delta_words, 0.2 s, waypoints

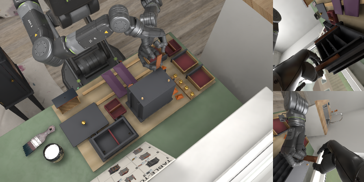R 91 796 546, 34 82 -46, 80 0 60, 20, tips 15 23 124, 15 71 125, 7 44 75, -10 41 66, -21 39 59. L 94 881 540, 59 4 -80, 80 0 60, 20, tips 15 -29 124, 24 -63 126, 6 -64 125, -10 -41 58, -21 -39 53. Base. Camera 1887, 1 90 43, 100 -1 0

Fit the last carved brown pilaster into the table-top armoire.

R right 4 down 10 near 6 tipaway 0 close 1t500500500i500500500m500500500r500499499l500500499 L right 0 tipaway 0 close 15t501491498i499505499m500503499r500500500l500499499 B500500500
